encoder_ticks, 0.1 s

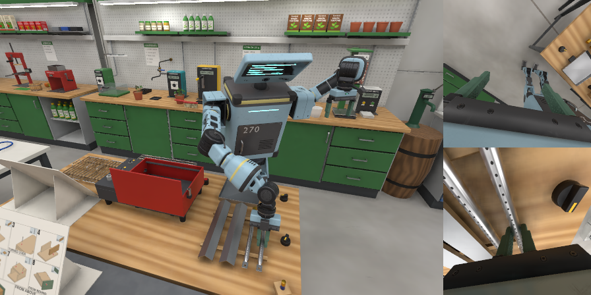R joints 101 18 -113 62 -100 62 79, 637 -182 882, 27 -14 -95, 46 89 0, 17. L joints 8 122 39 122 -47 95 -133, 298 314 1258, 0 0 -100, 0 -100 0, 110. Torso joints 487. Base. Camera 1191 -475 1615, -86 20 -46, 22 97 0
3200,2248,760,2752,909,2758,2947,17,2140,3440,2492,3436,1515,3130,540,110,487,0,0,2048

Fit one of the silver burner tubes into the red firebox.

3226,2266,767,2788,915,2777,2948,0,2141,3440,2492,3437,1516,3130,540,110,487,0,0,2048
